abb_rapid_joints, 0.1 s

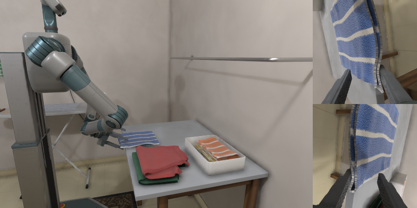R joints 45 2 -132 102 -14 -109 38, 408 21 823, 87 0 -50, 50 0 87, 57. L joints 20 42 -99 115 -46 -83 18, 405 196 823, 87 1 -50, -50 0 -87, 60. Torso joints 892. Base. Camera 347 -1183 1392, 22 94 -24, 97 -23 0
T_ROB_R: MoveAbsJ [45.2,2.4,-131.8,101.7,-13.8,-109.4,38.3], vmax, fine, tool0;
T_ROB_R: g_MoveTo 56.5;
T_ROB_L: MoveAbsJ [20.1,41.9,-99.1,114.6,-46.2,-83.0,17.6], vmax, fine, tool0;
T_ROB_L: g_MoveTo 59.8;
Set_torso [891.8];
Set_base [0.0,0.0,0.0];

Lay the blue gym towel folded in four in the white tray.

T_ROB_R: g_MoveTo 50.5;
T_ROB_L: MoveAbsJ [20.1,42.0,-99.1,114.7,-46.3,-83.0,17.6], vmax, fine, tool0;
T_ROB_L: g_MoveTo 53.8;
